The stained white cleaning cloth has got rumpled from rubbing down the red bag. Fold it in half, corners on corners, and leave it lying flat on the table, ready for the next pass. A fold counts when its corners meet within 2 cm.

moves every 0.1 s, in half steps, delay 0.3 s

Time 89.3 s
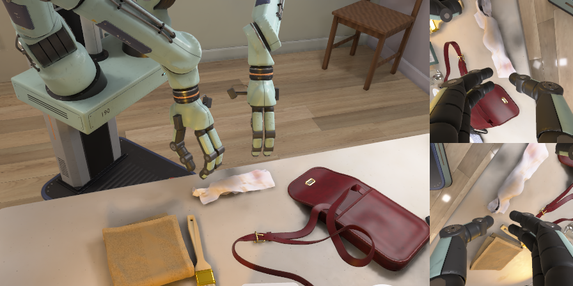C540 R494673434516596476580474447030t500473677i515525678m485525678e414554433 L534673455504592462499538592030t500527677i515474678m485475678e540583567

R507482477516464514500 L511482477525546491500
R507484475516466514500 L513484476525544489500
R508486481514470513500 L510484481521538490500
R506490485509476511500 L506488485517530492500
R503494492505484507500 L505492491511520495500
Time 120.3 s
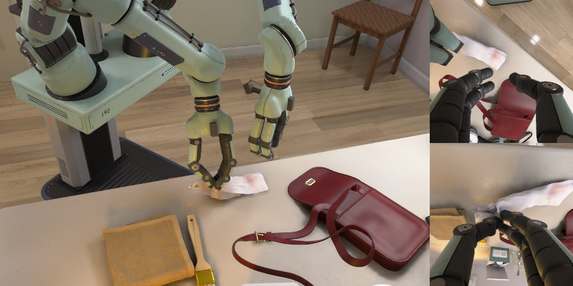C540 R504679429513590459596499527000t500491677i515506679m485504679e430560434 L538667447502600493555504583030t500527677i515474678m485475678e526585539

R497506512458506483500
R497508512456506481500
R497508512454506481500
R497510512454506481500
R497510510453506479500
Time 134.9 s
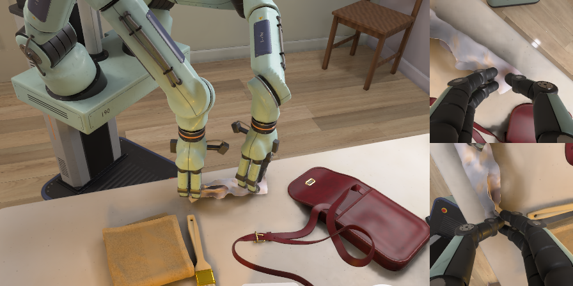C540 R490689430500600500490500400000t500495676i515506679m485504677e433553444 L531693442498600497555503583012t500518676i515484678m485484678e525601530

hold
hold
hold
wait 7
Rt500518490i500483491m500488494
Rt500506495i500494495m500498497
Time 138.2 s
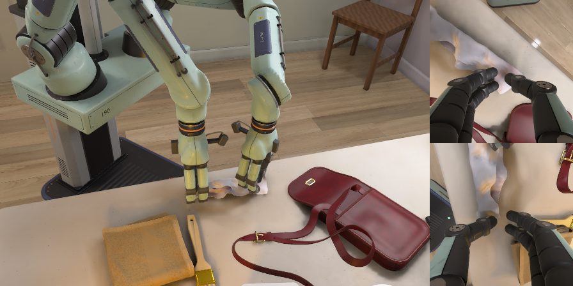C540 R492689427505598483522482404016t500480677i515519678m485519678e436550451 L531693442498600497555503583012t500518677i515484678m485484678e525601530

R504506496489472495500 Lt500501500
R501508494494482497500
R502508496
R500506496e511502511
hold
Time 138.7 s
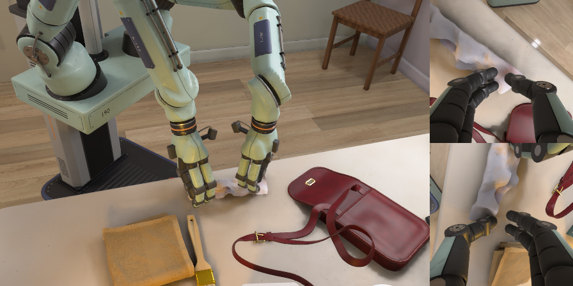C540 R493690426518595473552468421016t500480677i515519678m485519678e440547459 L531693442498600497555503583012t500518677i515484678m485484678e525601530

Lt500499500
hold
hold
R500494500t500496500i500503500m500503500 L500496500t500504500i500496500m500496500
R500486500t500493500i500506500m500507500 L500490500t500508500i500494500m500494500
R500478500i500506500 L500482500t500507500
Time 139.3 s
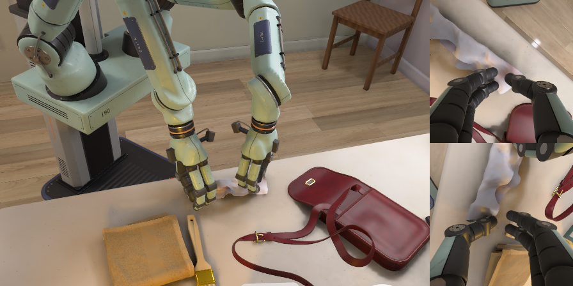C540 R494692425521594472555466424016t500480677i515519678m485519678e442548461 L531693442498600497555503583012t500518677i515484678m485484678e525601530

R500474498 L500476500t500503500
R500472500502498504500 L502474500500496500500
R500472500507496505500i500501500 L504472500500494500500
R500474500511492509500 L506472499502490500500
R500478502514490513500e455512445 L508472497502486500500
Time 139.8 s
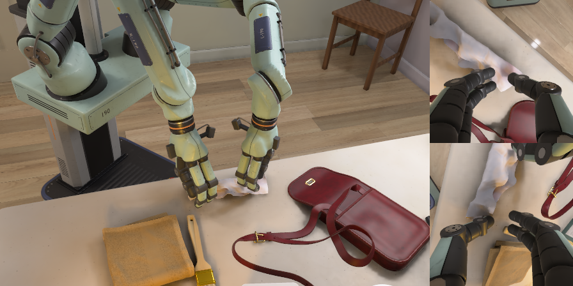C540 R494688424521594472555466424029t500474677i515524678m485525678e438546459 L531690442498600497555503583024t500524677i515478678m485478678e525600530

R498482504518488516500e464518446 L512472497502482500500
R498482504520486518500e474520453 L514472498502480500500
R501482506522486520500 L514472498502480500500
R501484506520486518500 L514474496502482498500
R500488504518488514500 L512478497504484498500
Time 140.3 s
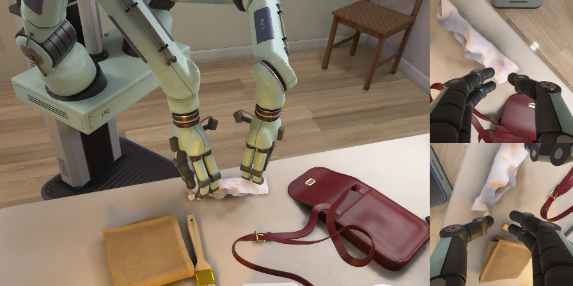C540 R493682425513598483563478426030t500473677i515525678m485525678e427547448 L533683442499600498546502589024t500524677i515478678m485478678e523596530

R500492504511492509500 L506486499502488500500
hold
L500500502500500500500
hold
hold
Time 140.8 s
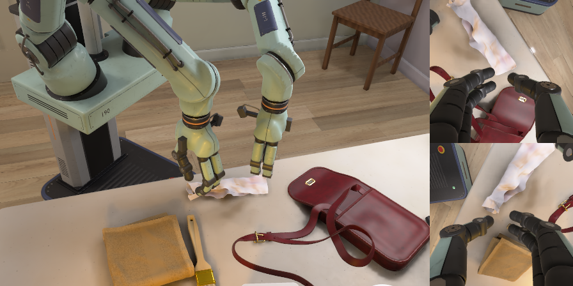C540 R493678427501600499572499431030t500473677i515525678m485525678e426551441 L536676441500600500532500595024t500524677i515478678m485478678e520594528

R498504504500504500500t500503500i500497500m500497500 L502506500500490500500t500502500i500498500m500498500e504508502
R497506510500506500500t500507500i500493500m500494500 L504510502500478500500e507510505
R496508515500508498500t500505500i500490500m500490500 L504516504498466500500
R496510519498512498500t500505500i500495500m500495500 L507520505498458500500
R494512521498514498500t500505500i500495500m500495500 L509522505498452500500
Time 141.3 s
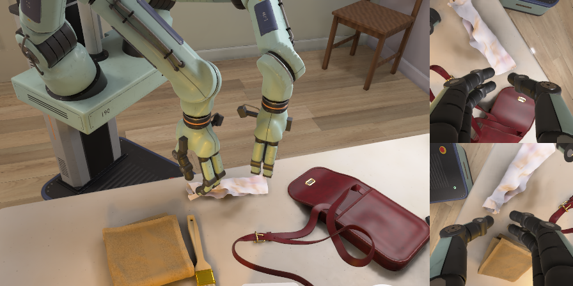C540 R493678427500600500572499430029t500474677i515525678m485525678e426552441 L536677441500600500530500596024t500524677i515478678m485477678e521595528

R495514523498514498500t500503499i500498499m500498499 L509524505496450500500
R494514521498512498500t500507497i500494498m500494498 L507524505496452500500
R496514521498510498500t500502500i500498500m500498500 L507522505498458500500
R498516514500508498500t500503499i500497499m500498499 L504524504498472500500
R497520508500506500500t500506499i500496499m500496499 L504524502498484500500e509512505
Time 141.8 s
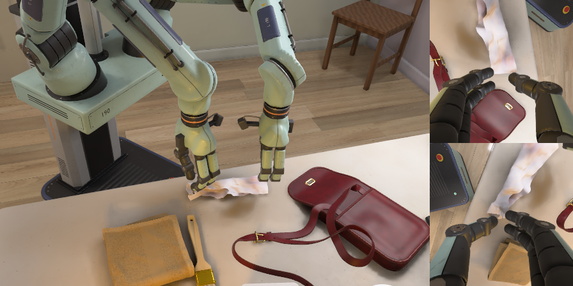C540 R492681432502600498564498423012t500482677i515516678m485517678e427550443 L538682442500600498492502600027t500526677i515476678m485476678e523596530

R498520504t500499501i500501501m500501501 L502522502500492500500e508518503
R500520502t500501500i500499500m500499500 L502520502
R500520502t500496502i500503501m500502501 L500520502
R500518502 L500520500
R498514502 L502516500
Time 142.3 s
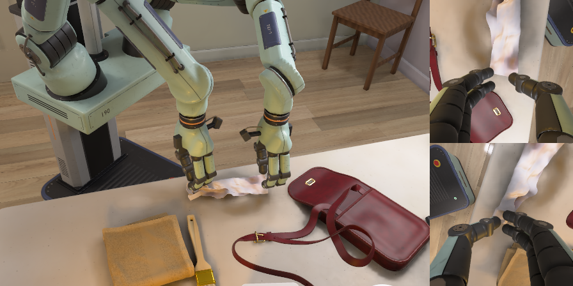C540 R491686435502600497559497419002t500488675i515512677m485512677e430551444 L539688443501600497469503595027t500526677i515476678m485476678e525599531

R498510500 L502512502
R500506500
hold
hold
hold
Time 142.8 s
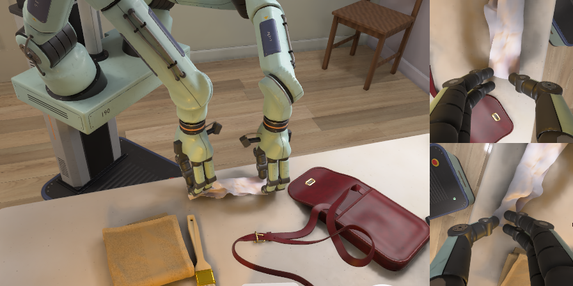C540 R491690436502600497559497419007t500485677i515514678m485514678e432553443 L540693443501600497469503595027t500526677i515476678m485476678e526602531

R500502500t500496500i500504500m500504500
R498504500t500493500i500507500m500507500
R498506500t500493500m500507500 Lt500501500
R498508500
R500510502
R500510502
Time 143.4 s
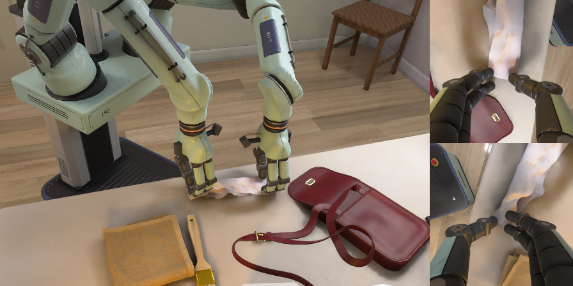C540 R491691436502600497559497419016t500480677i515518678m485518678e433553443 L540693443501600497469503595027t500526677i515476678m485476678e526602531

R500508500
R500506500
hold
hold
hold
